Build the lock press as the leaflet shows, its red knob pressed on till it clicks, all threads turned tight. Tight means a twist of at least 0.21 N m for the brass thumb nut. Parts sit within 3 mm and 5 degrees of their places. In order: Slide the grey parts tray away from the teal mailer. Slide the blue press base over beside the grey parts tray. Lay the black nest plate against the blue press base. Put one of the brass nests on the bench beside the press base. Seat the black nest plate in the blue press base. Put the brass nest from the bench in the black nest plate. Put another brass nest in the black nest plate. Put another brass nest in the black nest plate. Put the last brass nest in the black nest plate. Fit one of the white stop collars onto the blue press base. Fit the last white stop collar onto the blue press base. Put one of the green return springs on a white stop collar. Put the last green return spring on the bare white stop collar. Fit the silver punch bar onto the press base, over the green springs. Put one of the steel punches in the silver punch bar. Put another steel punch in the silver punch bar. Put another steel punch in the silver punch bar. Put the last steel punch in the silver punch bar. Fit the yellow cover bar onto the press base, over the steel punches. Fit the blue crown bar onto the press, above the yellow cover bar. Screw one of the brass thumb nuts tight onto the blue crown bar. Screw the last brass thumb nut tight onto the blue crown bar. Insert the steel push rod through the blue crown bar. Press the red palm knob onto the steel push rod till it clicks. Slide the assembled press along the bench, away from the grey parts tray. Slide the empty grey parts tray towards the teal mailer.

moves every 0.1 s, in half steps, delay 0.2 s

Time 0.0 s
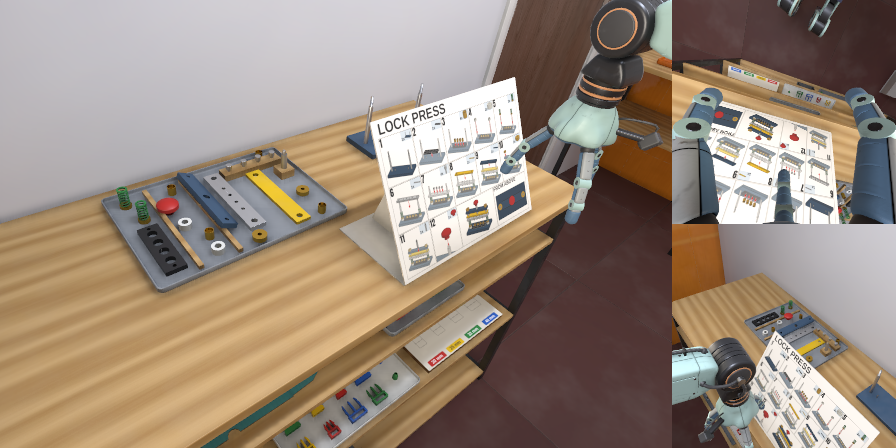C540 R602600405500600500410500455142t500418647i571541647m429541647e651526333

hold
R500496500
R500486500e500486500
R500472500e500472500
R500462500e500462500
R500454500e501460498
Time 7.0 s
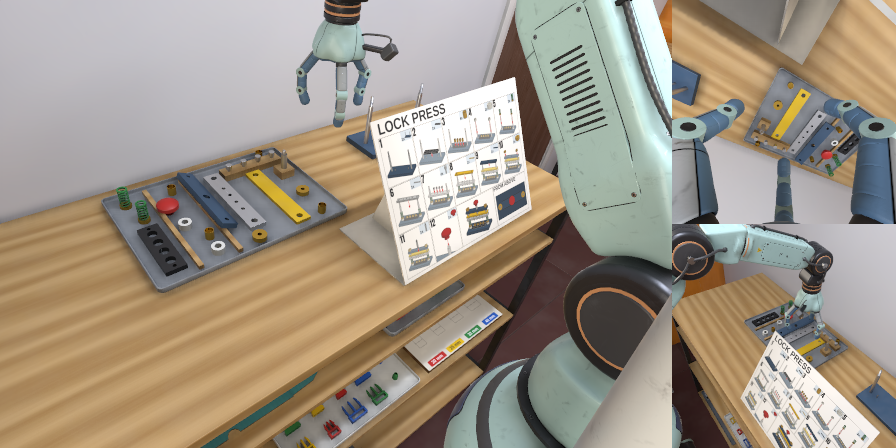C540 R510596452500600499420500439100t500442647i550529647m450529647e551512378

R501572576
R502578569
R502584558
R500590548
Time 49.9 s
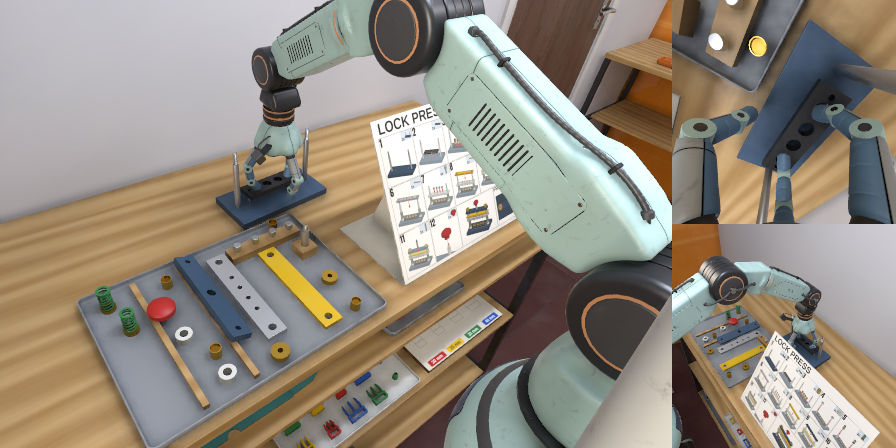C540 R485640449501600500435501576070t500458647i538522647m462521647e532538387

R501508501500500503500i479497496
R501508501m521496495
R500508500
R500510500m522496495
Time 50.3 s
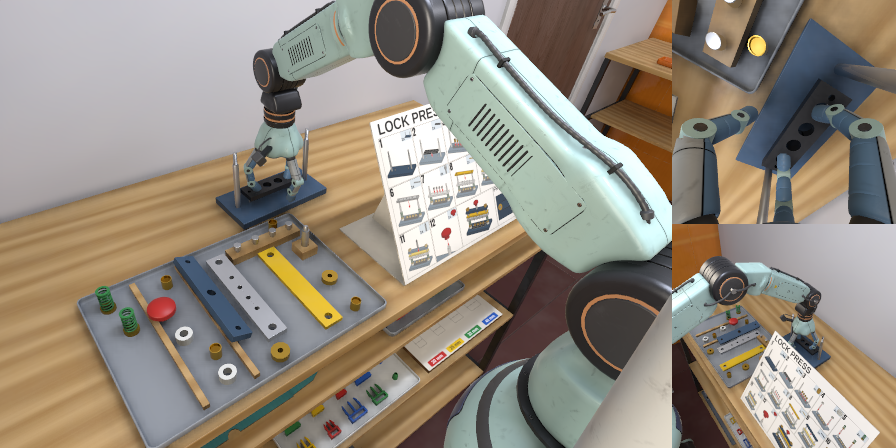C540 R485642449499600500435500576070t500458647i538522647m462521647e532538387

R500510500i478497495
R500512500i478496495
R500514500
R500510500i477496495m522496495
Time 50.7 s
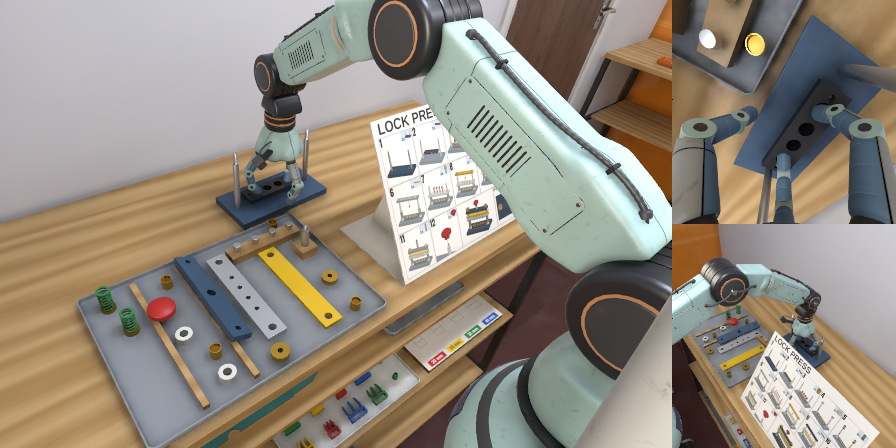C540 R485644449499600500435500576070t500458647i538522647m463521647e532540388

Rm523496495
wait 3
Ri476496494
Rm524496494
R500502500i476495494
hold
Ri475495494
hold
R500502500500500500500t500494500i480498495m519499496
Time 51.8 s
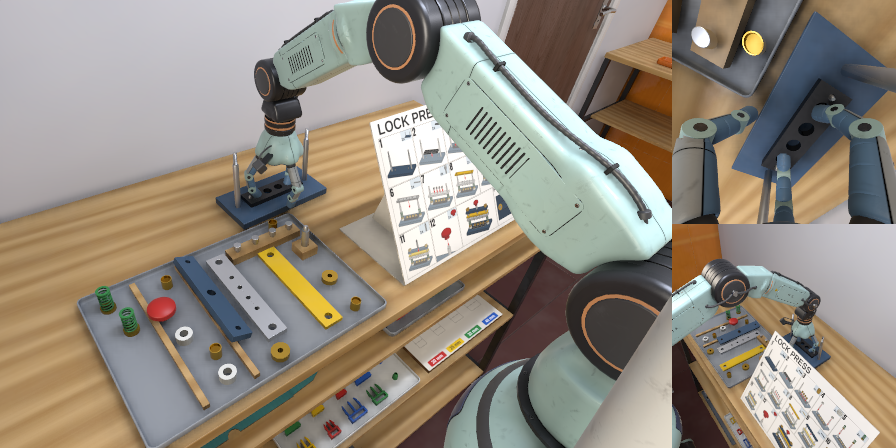C540 R485646449499600500435500576069t500458647i538521647m463521646e532540388

Ri480499495
Ri481499496m518500496
Ri482499496m517500496
Ri482499496m517501497
Ri483500496m516501497
Ri484500496m515501497
Ri484500497m514502498
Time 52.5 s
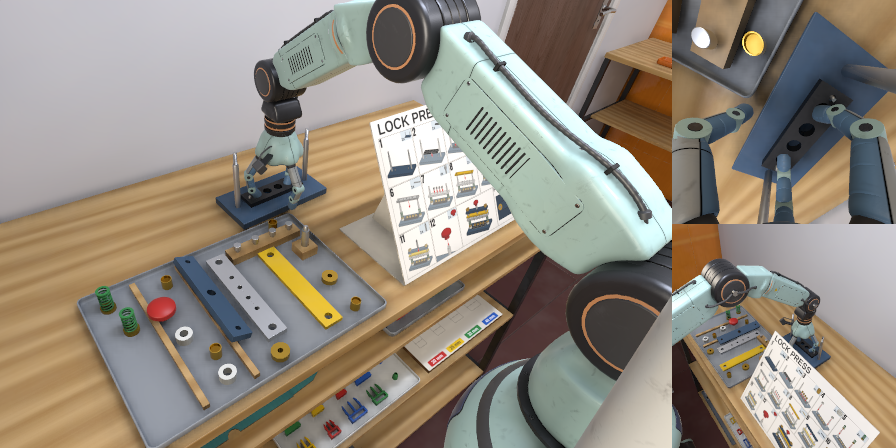C540 R485646449500600500435500576074t500453647i538523646m463522646e532540388

Ri485500497
Rm513502498
Ri486500498m512502498
Ri487500498m512502498
Ri487501498m511502499
Ri488501498m510503499
R499500501i489501499
R499498501m509503499
R499482501i490501499m508503499
R500462500t500506500i494499500m505500500
R504440490500496500500t500512500i499499500m501499500
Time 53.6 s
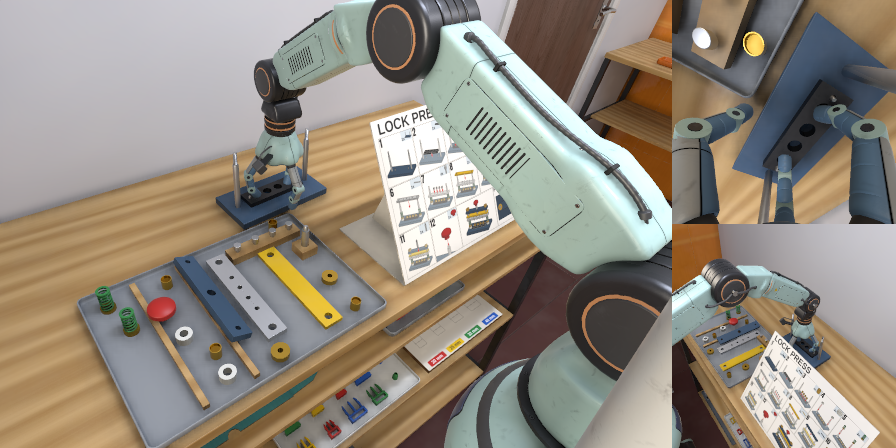C540 R485645448500600500435500576076t500453647i538523646m462524646e532539387

R512432478500490500500t500512500i500499500m500499500
R523440456500482500500t500512500i500499500m500499500
R535456437500474500500t500512500m500499500
R543474423500466500500t500512500
